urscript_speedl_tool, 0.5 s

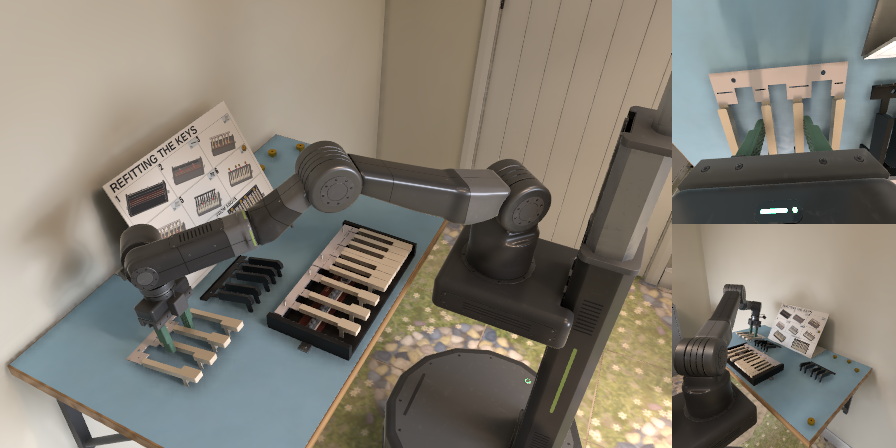R -311 978 841, 18 98 -9, 44 0 90, 53. Base. Camera 1004, 1 63 78, 100 -1 0

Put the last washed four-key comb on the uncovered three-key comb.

speedl(in_tool([-0.018, 0.001, -0.081, 0.00, 0.00, 0.00]), a=5)
rq_move(156)
set_base([0.000, 0.000, 0.000])
